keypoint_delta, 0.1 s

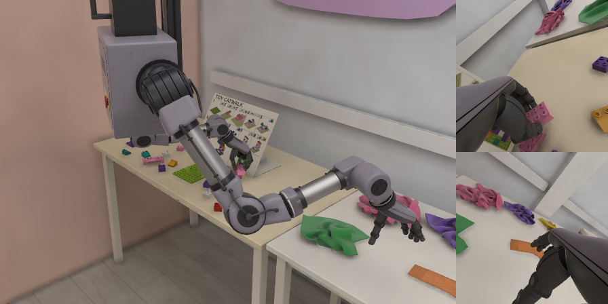R 448 714 1038, 0 100 0, 95 0 33, 96, tips 15 -12 123, 26 105 124, 5 106 125, -16 106 122, -40 102 103. L 62 860 1755, -1 100 1, -99 -1 -12, 25, tips 15 -25 124, 22 -65 125, 5 -65 125, -12 -40 58, -27 -39 53. Base. Camera 910, 0 41 91, 100 -1 0

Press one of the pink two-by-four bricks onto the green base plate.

R500500500500500501500500501 L467496517515500505485500491t504465487i498518494m500517493r500499498l500500499 B500500500
